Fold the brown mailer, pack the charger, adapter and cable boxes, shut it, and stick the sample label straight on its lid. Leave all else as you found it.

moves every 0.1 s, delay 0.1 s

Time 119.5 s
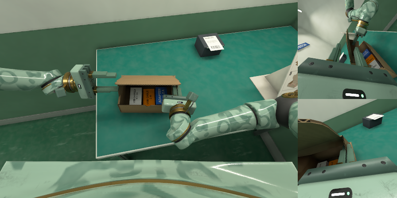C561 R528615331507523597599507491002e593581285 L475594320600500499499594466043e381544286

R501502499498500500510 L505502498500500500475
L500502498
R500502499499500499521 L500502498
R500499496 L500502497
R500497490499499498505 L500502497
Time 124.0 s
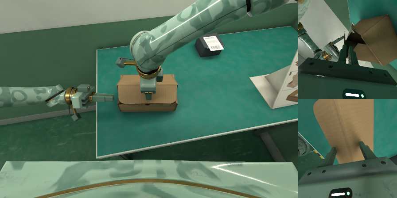C561 R500612324501599515503485599072e559516307 L465616317599510498497553585008e380558280

L514520499519504511500e508498511
L505517500507502505503e507504506
R501500501501500500500 L500510500501500501503e504505502
L500504500500499500503
L499503500499499501497
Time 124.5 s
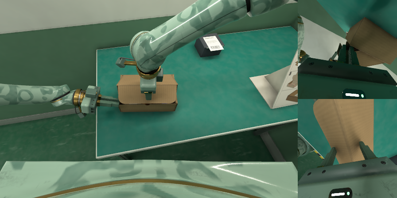C560 R500612324500599516503484599072e559516308 L470625317597525498496524597011e383558284

hold
hold
hold
R499501506507499500491
R497503510514498500500
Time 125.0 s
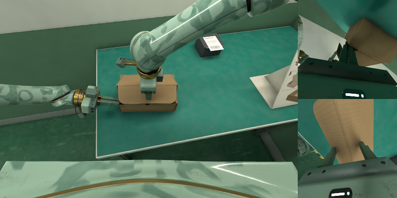C561 R500612324500599516503484599068e559516307 L470625317597525498495524597005e382558284

R497504511519498499500
R498504509522499499490
R500504508524500500500e483506500
R500503507524500501491e490518503
R500502505516500501500e494517503
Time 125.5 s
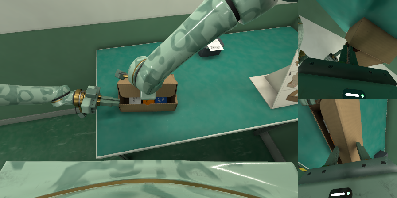C561 R499614328501586550500450586046e551515307 L470625318597525498495524597005e383558284

R500502502508500500500e495508501
R500508499509500500500e493517502
R500515495515500500500e488531503
R500520493517500500500e487540503
R500519493515500500500e489540501
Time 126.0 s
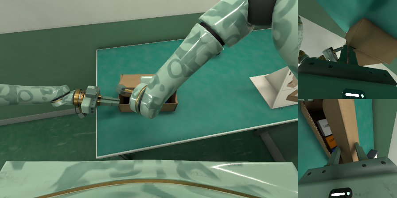C561 R499618327501572569500431572046e547525308 L470625317597525498495524597005e382558284

R500513495509500500500e494527500
L498501499
L496495498
R500501499496500500514e509500502 L491488498499499500500
R501504493475501499500e536497506 L480483499
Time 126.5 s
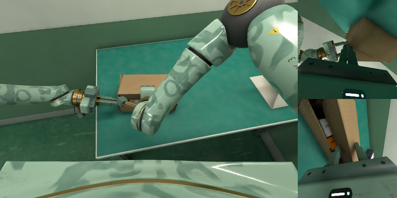C561 R499622325501565576500424565046e544536308 L468624317597526498495524597005e382557283

R502506486456501499513e549491506 L471481499
R500507486454500501500 L469483499
R498508487463500502500 L472486500
R498509491476500501500 L483492500
R499511494487500501500 L494496499500500500500
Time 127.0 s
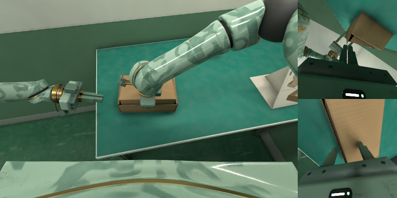C561 R499625320501597523501477597065e560534310 L454615317597526499494525597005e374550276

R500513497493500501500 L500499499
R500512498
R500507499
R500503499499500500500
hold
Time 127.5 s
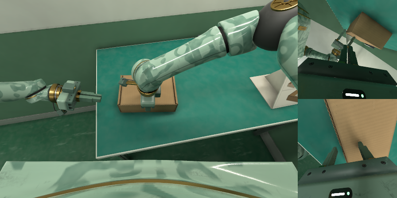C561 R499630319500599515501485599065e562539309 L454615317597526499494525597005e373549275

hold
R507485504 L514499519504502508500
R515471510 L527498538508505515495
R527476520 L534496547511506518500
R536490527 L534497547511505519500
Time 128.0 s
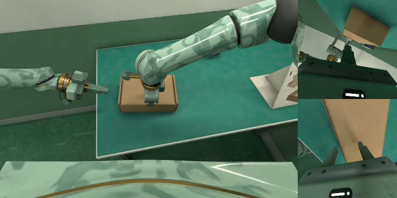C561 R503622322499599514501486599065e566535309 L462615327592538497496517599000e378546282

R541498531 L533496546511505519500
R542499533 L530496543510505517500
R544500533 L519498527507502511500
R544500533 L507499510503500505500
R543499533
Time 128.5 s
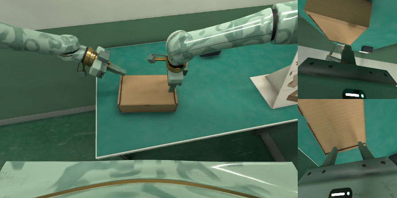C561 R525622339499599514501486599065e583534306 L475613346579561499501500600000e399533302

R542499533
R544500534
R544500534502500500495
R543499533512498500500e522503489
R544500533522497500492e530503483
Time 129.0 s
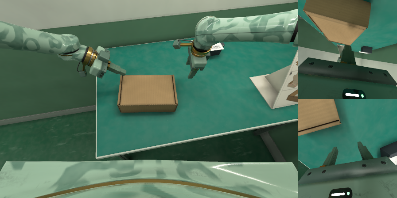C561 R549622356500599516501484599060e595537301 L475613346579562500501500600000e400532302

R544500533528496501500
R543500533529496502494
R542500533529495502500
R542499534530495503495
R542499534531495504500
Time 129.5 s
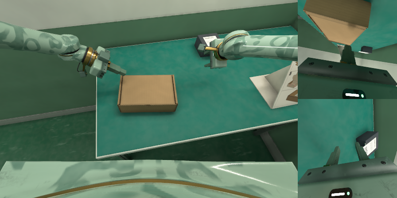C561 R573622374496580561494439579043e610543290 L475613346579562500501500600000e400533302

R540498532529495504494
R533499526524496503500
R526499521520496503500
R521498519518496504500
R518500513514498503500
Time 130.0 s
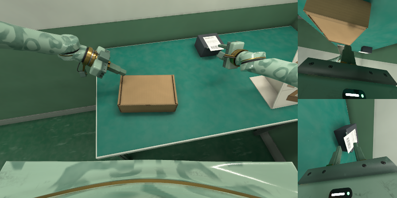C561 R592622389487546588493411546038e616561279 L475613346579562500501500600000e400533302

R511502504
hold
hold
hold
hold
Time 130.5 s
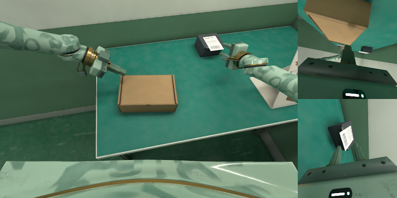C561 R596622391486538591494407537038e613572275 L475613346579562500501500600000e400533302

hold
R498499500
hold
hold
hold
R498505508
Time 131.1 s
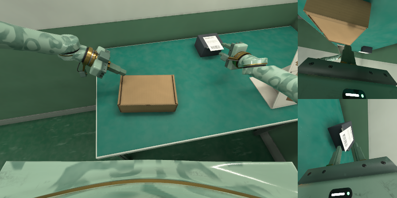C561 R596622391486538592494407537038e612572275 L475613346579562500501500600000e400533302

R496511516501499500500
R496511518
R497509516 L500500500
R498506515
R498505513
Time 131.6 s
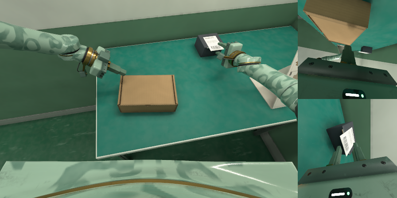C561 R595627398485537592494407537038e602576282 L475613346579562500501500600000e400533302

R498503508
hold
hold
R501499499500500500463
R500500499
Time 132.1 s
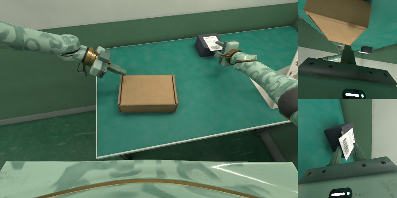C561 R594628402485537592494407537038e596577287 L475613346579562500501500600000e400533302

hold
hold
hold
hold
R499495501
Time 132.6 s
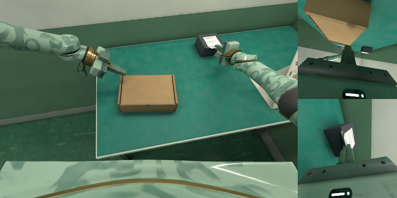C561 R594628402485537592494407536000e596577286 L475613346579562500501500600000e400533302

R499489503499500500500
R499481506
R499478508
R498476509
R498474509
